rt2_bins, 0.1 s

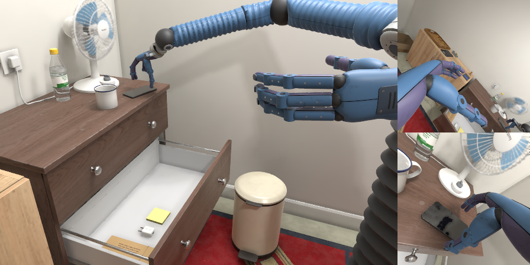R 606 -1023 856, 11 -11 -99, 46 -88 15, 94, tips 15 -13 141, 23 96 142, 6 96 142, -9 31 71. L 608 -9 1179, 12 -99 -10, -99 -13 10, 116, tips 15 27 139, 23 -111 142, 6 -111 142, -11 -111 137. Camera 921 355 1315, -35 -82 -46, -92 39 0

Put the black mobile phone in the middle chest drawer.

0 132 128 121 137 135 128 48 128 128 128 128 128 128 128 128 128 128 128 128 128 128 128 128 128 128 0 128 128 128 128 128 128 128 128 128 128 128 128
